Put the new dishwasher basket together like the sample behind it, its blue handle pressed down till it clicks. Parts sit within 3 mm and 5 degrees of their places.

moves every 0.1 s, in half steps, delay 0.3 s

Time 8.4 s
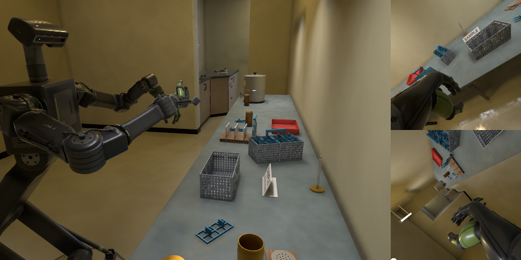C516 R486530514505438578525576560024t515527624i524566625m506566625r490540566l479539559e429557404 L467579566500600500402500519024t515472624i524434625m507434625r490460566l479461559e391565616

R555540519547522614500
R543546514545524608500
R528546509544526602500
R516548504543530596500e513468530
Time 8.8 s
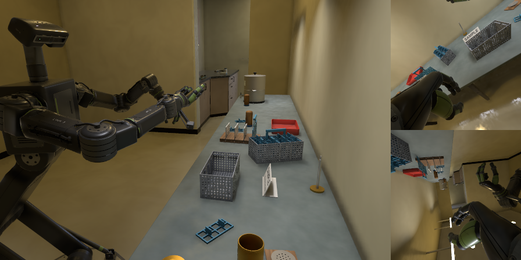C516 R505534521572449547476546586024t515527624i524566625m506566625r490540566l479539559e434553414 L467579566500600500402500519024t515472624i524434625m507434625r490460566l479461559e391565616

R507546500542532591500e512462528
R499542498541536585500e509456523
R491542493538540580500e509456523
R485538490537542574500e506462522 Le501500497
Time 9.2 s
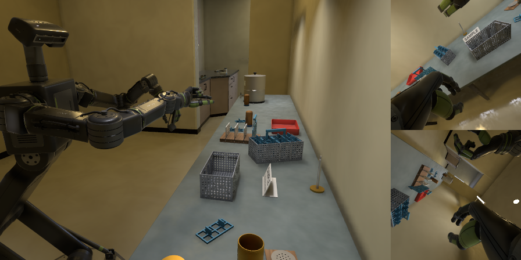C516 R514549522597515518483489598024t515527624i524566625m506566625r490540566l479539559e437547421 L467579566500600500402500519024t515472624i524434625m507434625r490460566l479461559e391565616

R481532488535544567500e504462523
R476536486532548562500e502466520
R472530484529550557500e502464522
R469524483528550551500e501466521
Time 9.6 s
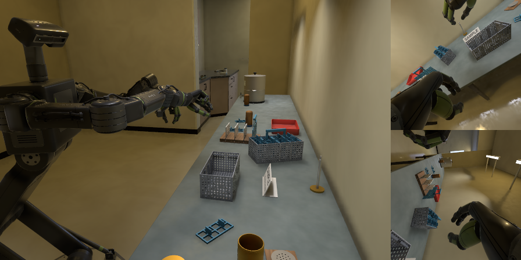C516 R511561520576565503528463589024t515527624i524566625m506566625r490540566l479539559e438538426 L467579566500600500402500519024t515472624i524434625m507434625r490460566l479461559e391565616

R469524479523552547500e499470517
R469516479519550540500e499466522
R471516478516550535500e498470520
R471512475516548530500e499474517
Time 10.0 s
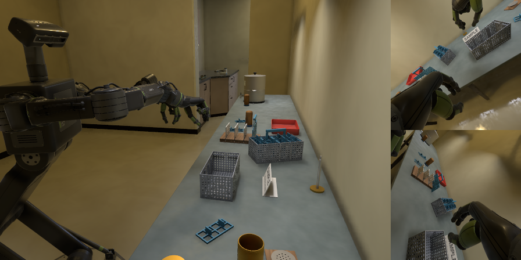C516 R504569516543590497572468561024t515527624i524566625m506566625r490540566l479539559e439531430 L466580566500600500402500519024t515472624i524434625m507434625r490460566l479461559e391566616

R472508477513546525500e496474514
R472506477508542521500e498480515
R474502480506538518500e498482515
R477502481505534516500e496482514
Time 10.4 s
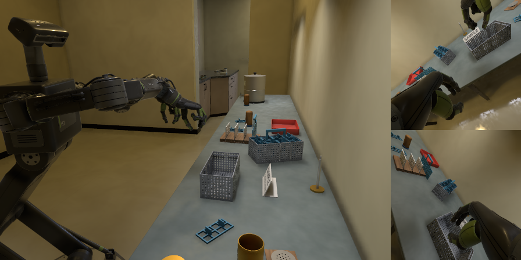C516 R497573511518598498595483526024t515527624i524566625m506566625r490540566l479539559e438524433 L467579566500600500402500519024t515472624i524434625m507434625r490460566l479461559e391565616

R480500482504530511500e497484511
R484500484503526510500e497488511
R487498487501520506500e499492510
R488498488500516504500e500496507
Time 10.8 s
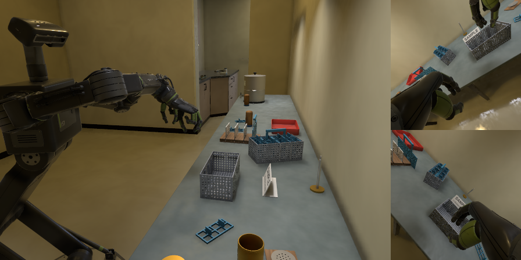C516 R492574507505600499600495497024t515527624i524566625m506566625r490540566l479539559e437520435 L467579566500600500402500519024t515472624i524434625m507434625r490460566l479461559e391566616

R490498492500510504500e499494505
R494498494501506502500
R498498497500502500500
hold
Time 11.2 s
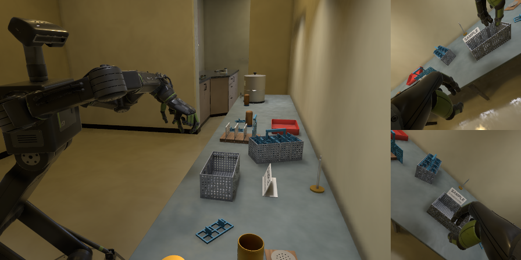C516 R489574505500600500598499483024t515527624i524566625m506566625r490540566l479539559e437518436 L467579566500600500402500519024t515472624i524434625m507434625r490460566l479461559e391565616

hold
hold
B501502500
B503506499
B506512498
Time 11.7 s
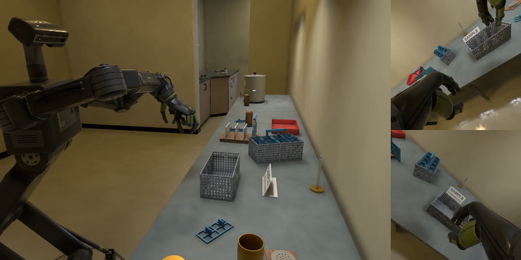C516 R489574505500600500598500481024t515527624i524566625m506566625r490540566l479539559e437517437 L467579566500600500402500519024t515472624i524434625m507434625r490460566l479461559e391566616

B509519498
B512525497
B515529496
B518534495
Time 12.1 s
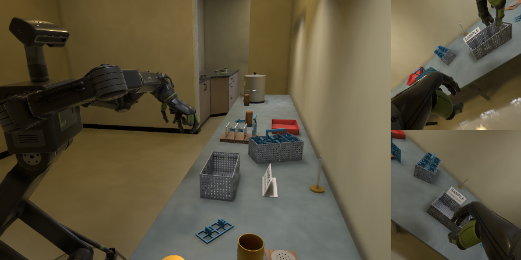C516 R490574506500600500598500481024t515527624i524566625m506566625r490540566l479539559e438517439 L468579568500600500402500519024t515472624i524434625m507434625r490460566l479461559e393566619

B520539495
B522544494
B523548494
B525552494
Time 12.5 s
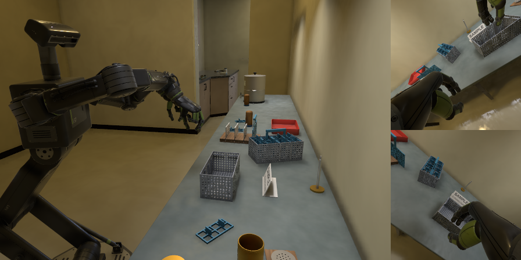C516 R496574518500600500598500480024t515527624i524566625m506566625r490540566l479539559e443517451 L474579580500600500402500520024t515472624i524434625m507434625r490460566l479461559e400566631

B527555493
B529557492
B530559492
B531561492
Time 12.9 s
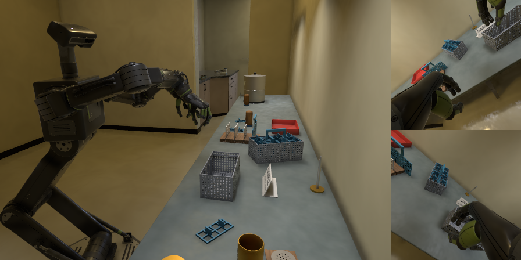C516 R504574534500600500598500478024t515527624i524566625m506566625r490540566l479539559e451517471 L483579596500600500402500522024t515472624i524434625m507434625r490460566l479461559e411566652

B531562492
B531562492
B531562492
B531562492
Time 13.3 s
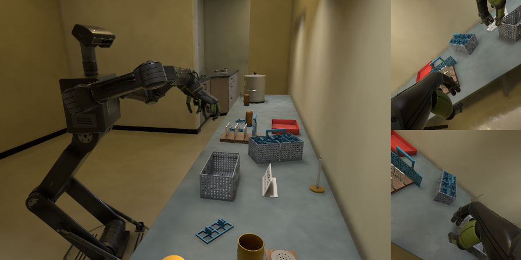C516 R518574560500600500597500476024t515527624i524566625m506566625r490540566l479539559e462517495 L499579622500600500403500524024t515472624i524434625m507434625r490460566l479461559e426566677

B531560492
B530558492
B528556493
B526554493
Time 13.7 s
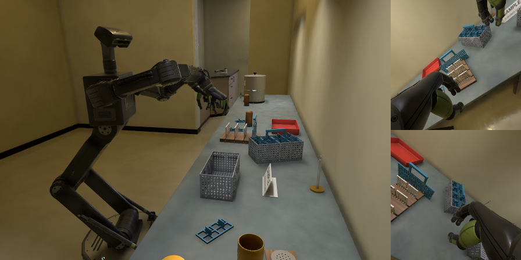C516 R531574584500600500596500473024t515527624i524566625m506566625r490540566l479539559e473517520 L514579647500600500404500527024t515472624i524434625m507434625r490460566l479461559e443566703

B525551493
B523546494
B521542495
B519538495
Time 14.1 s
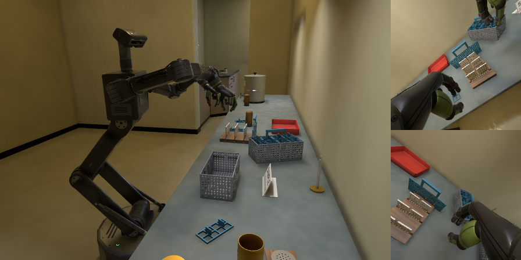C516 R544575605500600500596500471024t515527624i524566625m506566625r490540566l479539559e485517543 L528579669500600500404500529024t515472624i524434625m507434625r490460566l479461559e458566726

B517533495
B514527497
B511522498
B508517498
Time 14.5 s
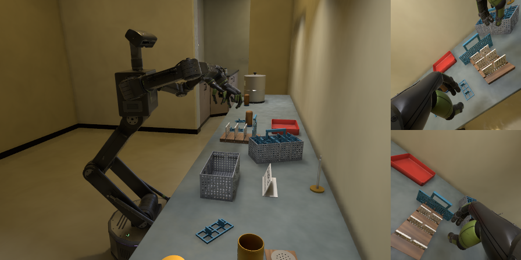C516 R554574621500600500595500469024t515527624i524566625m506566625r490540566l479539559e494517560 L539579685500600500405500530024t515472624i524434625m507434625r490460566l479461559e471566744

B505511498
hold
hold
hold
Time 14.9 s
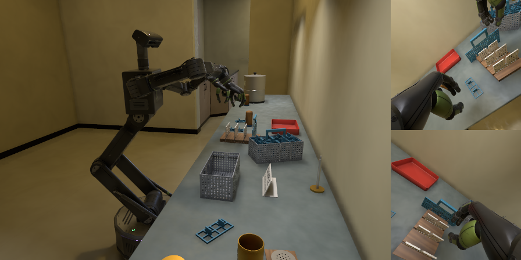C516 R560574630500600500595500469024t515527624i524566625m506566625r490540566l479539559e499517569 L545579694500600500405500531024t515472624i524434625m507434625r490460566l479461559e477566753

hold
hold
hold
hold
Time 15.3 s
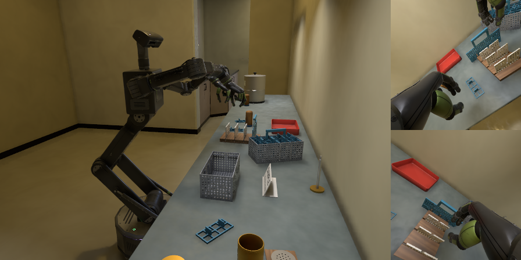C516 R560574630500600500595500468024t515527624i524566625m506566625r490540566l479539559e499517570 L546579694500600500405500531024t515472624i524434625m507434625r490460566l479461559e478566754

hold
hold
hold
R496510498
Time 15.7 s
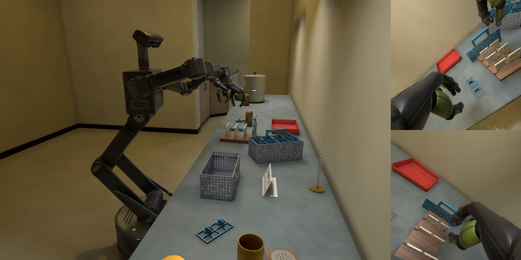C516 R560574631500600500595500468024t515527624i524566625m506566625r490540566l479539559e500517571 L546579695500600500405500531024t515472624i524434625m507434625r490460566l479461559e478566754

R496526498
R494554497
R492578495
R491588493e509544499
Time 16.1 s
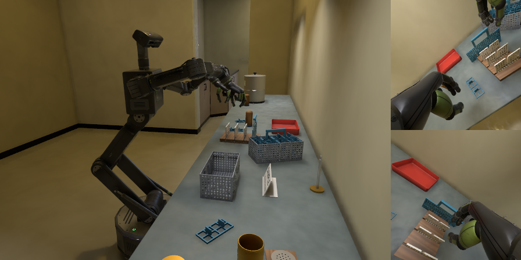C516 R560575631500600500595500468024t515527624i524566625m506566625r490540566l479539559e500517570 L546579695500600500405500531024t515472624i524434625m507434625r490460566l479461559e478566754

R491584493e507542500
R492564495e505534501
R494542497e504524502
R496518498e502510503
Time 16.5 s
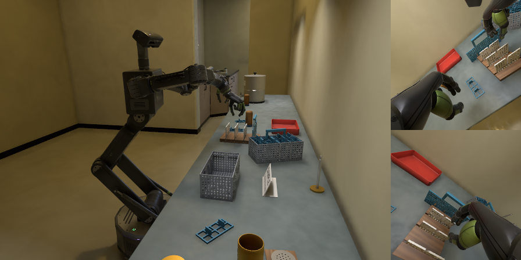C516 R559591630500600500595500469024t515527624i524566625m506566625r490540566l479539559e501525570 L546579695500600500405500531024t515472624i524434625m507434625r490460566l479461559e478566754

R496504498
hold
hold
hold
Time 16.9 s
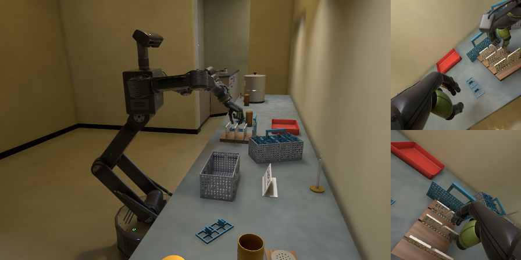C516 R558601630500600500595500469024t515527624i524566625m506566625r490540566l479539559e502531570 L546579695500600500405500531024t515472624i524434625m507434625r490460566l479461559e478565754

hold
R500512500t500505500i500495500m500496500
R500526500
R497534499t500505500i500495500m500495500
R497532499500502500500t500504500i500495500m500495500
R497526499t500504500i500495500m500495500
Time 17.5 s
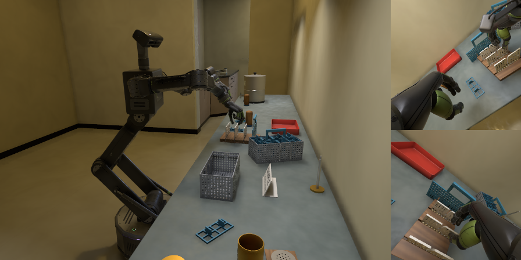C516 R558602630500600500595500469024t515527624i524566625m506566625r490540566l479539559e502531570 L546579695500600500405500531024t515472624i524434625m507434625r490460566l479461559e478565754

R499516498t499504500i500495500m500495500
R499508498t499504500i500495500m500495500
R499504498t500504500i500495500m500495500
Rt500504500i500495500m500495500
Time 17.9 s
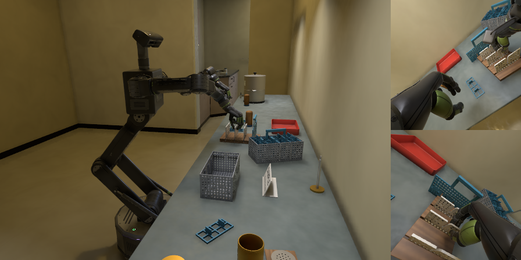C516 R558610630500600500595500468009t516534624i524558625m506559625r490540566l479539559e503536572 L546579695500600500405500531024t515472624i524434625m507434625r490460566l479461559e478565754

Rt501503499i499498499m500499499
R496498498t501509497i499496498m500498498r500500498l500500499
Rt502515494i498494497m500495497r500500497l501500497
Rt502515494i498493497m500494497
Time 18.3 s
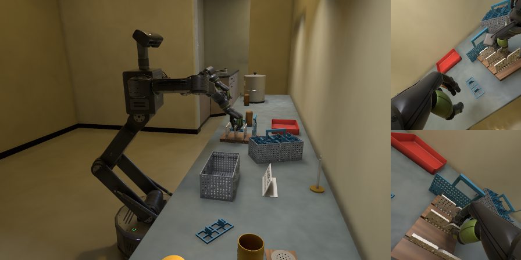C516 R559611630500600500595500468001t515537625i524553626m506553626r490540566l479539559e503537572 L546579695500600500405500531024t515472624i524434625m507434625r490460566l479461559e478565754

R499496498t501515495i498492497m499493497r500500497l501501497
R499494498r500500497
R497486499l500500498
R497476499r500500497l500500498
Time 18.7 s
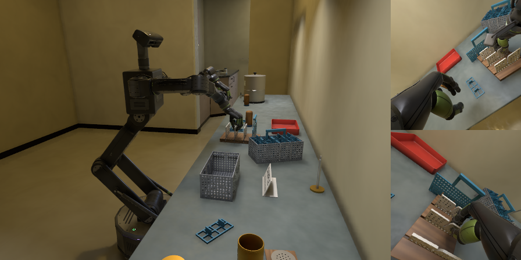C516 R559611630500600500595500468000t515539624i524553626m507554625r490540563l479539557e503537572 L546579695500600500405500531024t515472624i524434625m507434625r490460566l479461559e478565754

R499462498e497476495
R498448497r500501497l500501498e496468493
R496434498e494460494 L498500492
R496426498500498500500 L499506479
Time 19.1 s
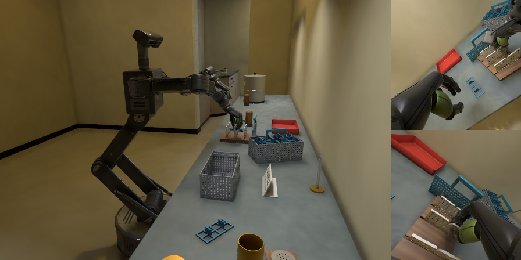C516 R559609630500600500595500468000t515539624i524553626m506554625r491540560l479540554e503536571 L546579695500600500405500531024t515472624i524434625m507434625r490460566l479461559e478565754

R491414485502492499500r499501499l500501499 L499518452
R484410465502484499500 L501528427
R475428443501474497500 L503532415
R467452429501466497500r500501499l500501499e455474404 L502534413
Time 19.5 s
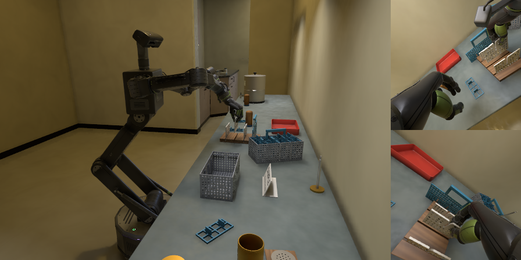C516 R558596630500600500595500468000t515539624i524553626m506554625r491541557l479540552e502527570 L546580693500600500405500531024t515472624i524434625m507434625r490460566l479461559e479566753

R464464424501462497500e446482402 L502534413
R465466425501462497500 L502534417
R465466425501462497500 L502534417
R465468425501462497500 L502534417
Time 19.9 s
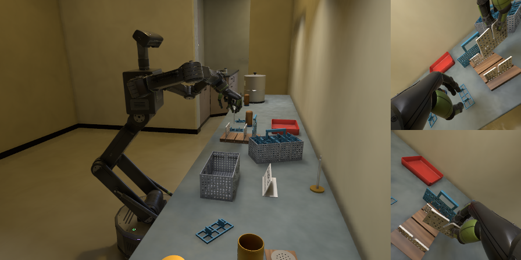C516 R554581619502600501599498486000t515539624i524553626m506554625r490542556l478542551e494519553 L547587676500600500405500532024t515472624i524434625m507434625r490460566l479461559e486572743

R464468424500462496500 L502534417
R464468424500462496500e421510429 L502532420
R465466425501462497500 L500524437500502500500
R467468429500464496500 L498516462
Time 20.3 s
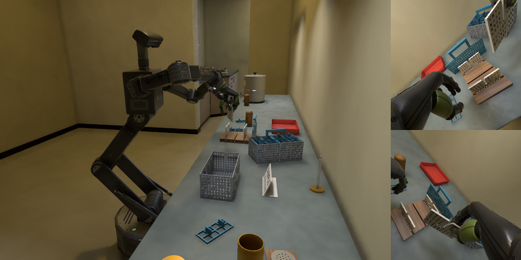C516 R547574602503600502599496515000t515539624i524553626m506554625r490542556l478542551e480519532 L548595658500600500405500531024t515472624i524434625m507434625r490460566l479461559e493578729

R475474445498472497500 L498508485
R482482466499482498500
R492490486500490500500 L500498504
hold
